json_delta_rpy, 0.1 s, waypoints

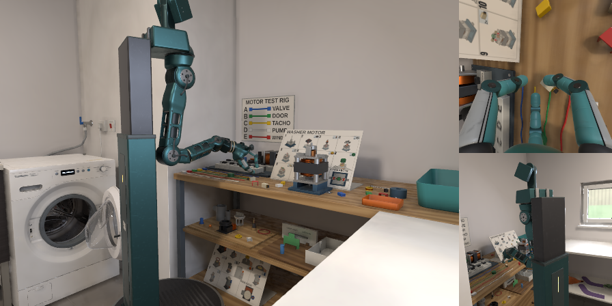R 468 -6 63, 62 -12 -78, -76 17 -63, 32, tips 0 -24 152, 21 12 152, -21 12 152. Base. Camera -374 -1225 296, 50 86 -10, 87 -50 0

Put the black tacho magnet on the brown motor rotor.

{"arm": {"position": {"x": -0.1, "y": -1.2, "z": 4.1}, "rotation": {"roll": 0.4, "pitch": -0.3, "yaw": -0.1}, "grip": 0.21, "thumb": {"thumb_x": 0.0, "thumb_y": 0.9, "thumb_z": -0.1}, "index": {"index_x": -0.5, "index_y": -0.2, "index_z": 0.0}, "middle": {"middle_x": 0.5, "middle_y": -0.2, "middle_z": 0.0}}}
